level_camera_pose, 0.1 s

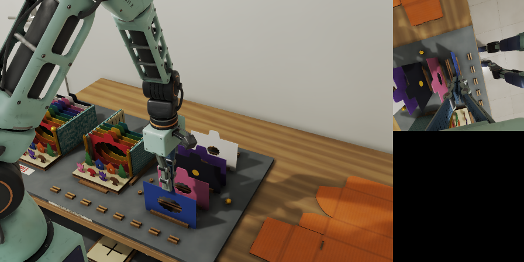R -74 676 758, 1 100 0, -47 0 -88, 1. Base. Camera 1620, 0 56 83, 100 0 0
R481669440501600500453500412001 B500500500

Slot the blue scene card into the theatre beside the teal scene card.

R481667440501600500453500412000
